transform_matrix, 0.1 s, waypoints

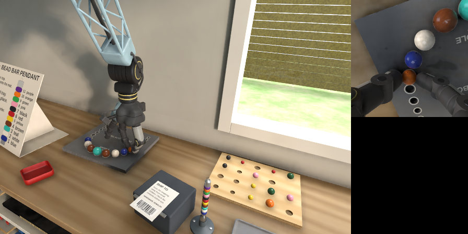R 769 147 40, 0 1 -100, 28 96 1, 17, tips 0 -22 176, 30 111 168, 0 19 178, -30 111 167. Camera 277 -290 480, 79 42 -44, 48 -88 3
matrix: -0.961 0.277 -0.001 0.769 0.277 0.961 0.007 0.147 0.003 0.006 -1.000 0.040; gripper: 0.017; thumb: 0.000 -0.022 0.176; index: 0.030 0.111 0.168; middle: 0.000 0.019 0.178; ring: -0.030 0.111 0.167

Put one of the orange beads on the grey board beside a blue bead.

matrix: -0.961 0.276 -0.001 0.769 0.276 0.961 0.010 0.147 0.003 0.009 -1.000 0.041; gripper: 0.003; thumb: 0.000 -0.021 0.176; index: 0.030 0.112 0.167; middle: 0.000 0.017 0.177
